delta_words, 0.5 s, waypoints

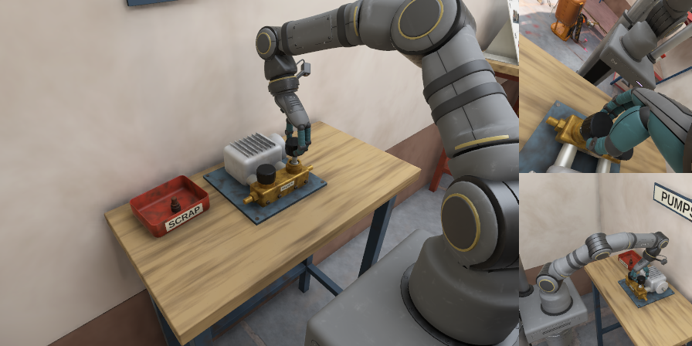R 74 385 639, -5 99 12, 39 13 -91, 35, tips 13 14 104, 18 62 105, 4 61 105. Base. Camera 1325, -1 59 81, 100 1 0

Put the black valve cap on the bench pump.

R right 1 down 16 near 1 ccw 10 tipleft 1 close 15t502515497i499491498m500495499
